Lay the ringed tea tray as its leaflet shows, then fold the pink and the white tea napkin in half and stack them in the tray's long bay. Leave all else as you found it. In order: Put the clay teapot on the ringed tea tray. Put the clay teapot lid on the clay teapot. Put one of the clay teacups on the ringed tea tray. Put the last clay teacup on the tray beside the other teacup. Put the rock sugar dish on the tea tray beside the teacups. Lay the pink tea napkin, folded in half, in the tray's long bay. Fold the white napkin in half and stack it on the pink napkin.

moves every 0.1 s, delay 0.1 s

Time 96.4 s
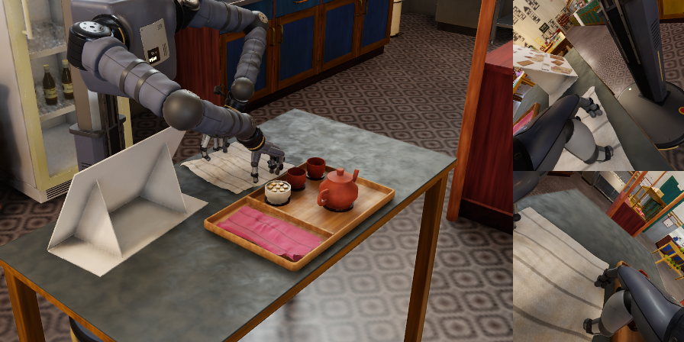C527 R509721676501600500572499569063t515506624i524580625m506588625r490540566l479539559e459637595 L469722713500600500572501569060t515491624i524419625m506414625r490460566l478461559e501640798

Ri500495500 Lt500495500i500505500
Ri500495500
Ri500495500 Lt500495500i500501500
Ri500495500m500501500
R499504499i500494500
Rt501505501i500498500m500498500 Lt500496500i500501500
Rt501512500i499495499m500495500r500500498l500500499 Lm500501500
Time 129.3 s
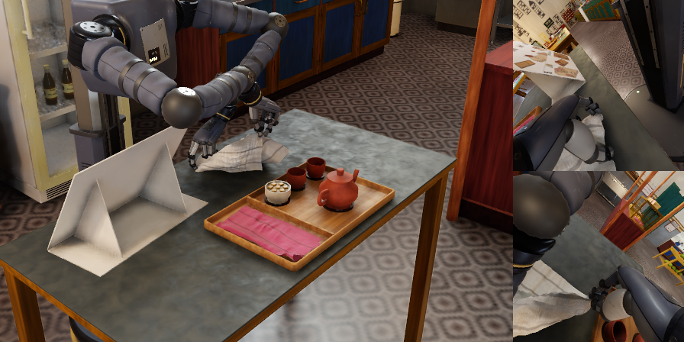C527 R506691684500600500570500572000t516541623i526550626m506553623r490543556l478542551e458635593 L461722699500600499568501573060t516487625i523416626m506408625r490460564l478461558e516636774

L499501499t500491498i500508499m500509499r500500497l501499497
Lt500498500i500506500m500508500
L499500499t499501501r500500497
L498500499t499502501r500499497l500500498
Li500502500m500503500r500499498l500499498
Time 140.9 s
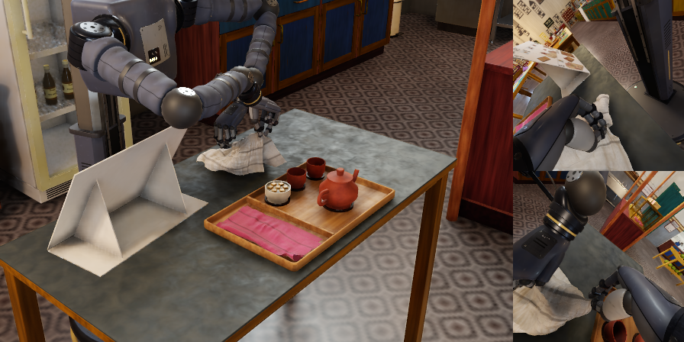C527 R506691684500600500570500572000t516541623i526550626m506553623r490543556l478542551e458635593 L477712710500600500569500573000t517458622i523444624m506451624r490457556l478458551e509625793

hold
Lt499491497i499506498
Lt499490497
hold
Li499507498
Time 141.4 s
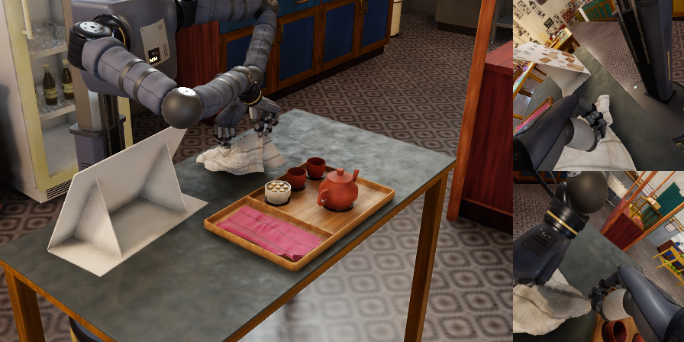C527 R506691684500600500570500572000t516541623i526550626m506553623r490543556l478542551e458635593 L477712710500600500569500573000t517457622i523444624m506455623r490457556l478458551e509625793

Lt499491497m499504499
hold
Li498508497m499504498
Lt499490496
Lm499504497
Lm499504498
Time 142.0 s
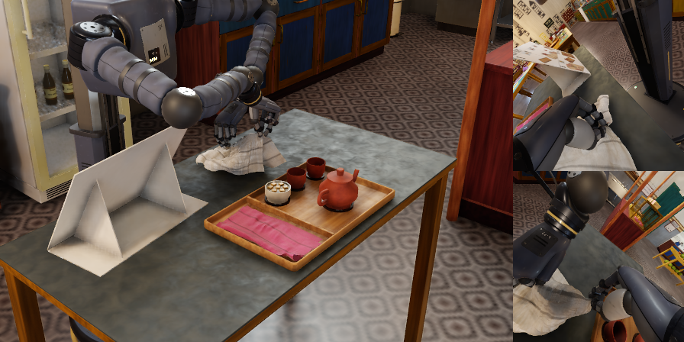C527 R506691684500600500570500572000t516541623i526550626m506553623r490543556l478542551e458635593 L477712710500600500569500573000t517456622i523444625m506456623r490457556l478458551e509625793

R500499499 L499498500
R503496497 L499491500t500490496
R505493493 L498482500
R508489490 L497473500
R510487488 L497468500
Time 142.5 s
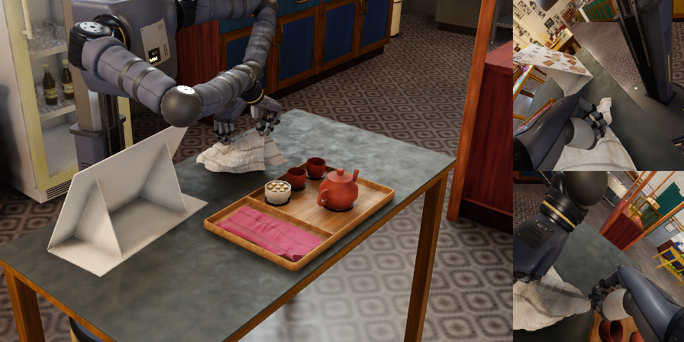C527 R508688682500600500570500572000t516541623i526550626m506553623r490543556l478542551e457633591 L477705710500600500569500573000t517456622i523444625m505458622r490457556l478458551e508622796

R510486485 L497467498
R510486482e495485490 L497467495
R509486480 L499468490
R509487478500499500500 L501469485
R508488476 L502472481
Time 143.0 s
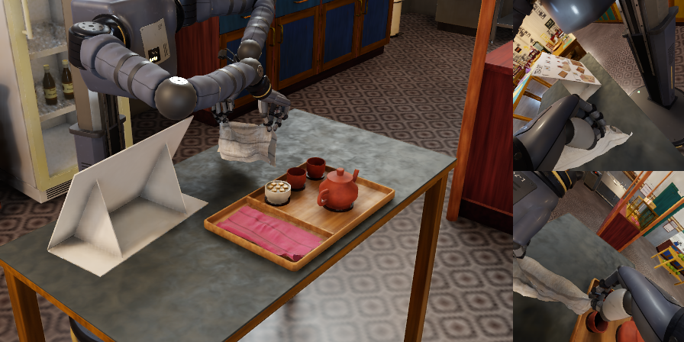C527 R513681672500600500569500572000t516541623i526550626m506553623r490543556l478542551e454626586 L476687706500600500569500573000t517456622i523444625m505458622r490457556l478458551e508616796

R507488476e493495493 L503475481e513486482
R505491481500499501500e492493491 L503481484
R503494487 L502487489
L500494495
R500499499
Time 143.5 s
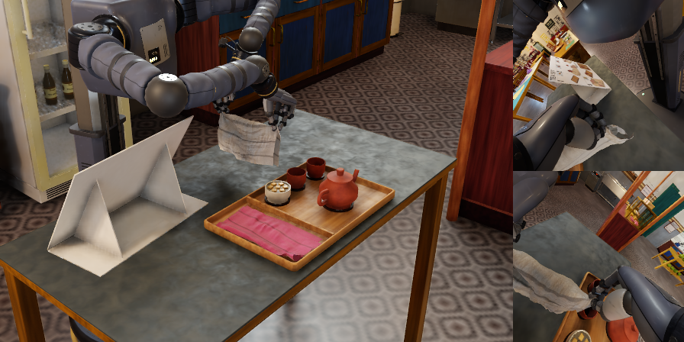C527 R515677663500600500569500573000t516541623i526550626m506553623r490543556l478542551e451623582 L477678699500600500569500573000t517456622i523444625m505458622r490457556l478458551e513611790

L500500501
R500500500
hold
hold
R500501500
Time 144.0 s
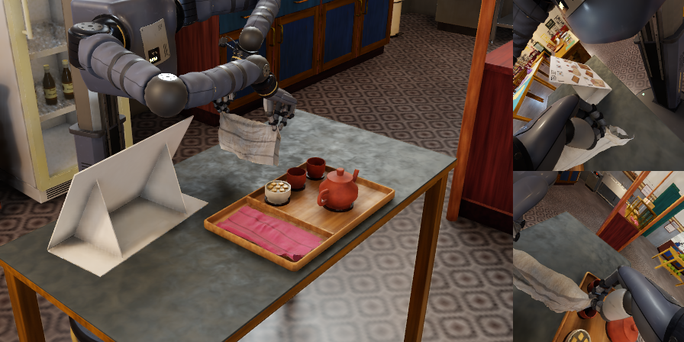C527 R516677663500600500569500573000t516541623i526550626m506553623r490543556l478542551e451623582 L477678699500600500569500573000t517456622i523444625m505458622r490457556l478458551e512611790

hold
hold
hold
hold
hold
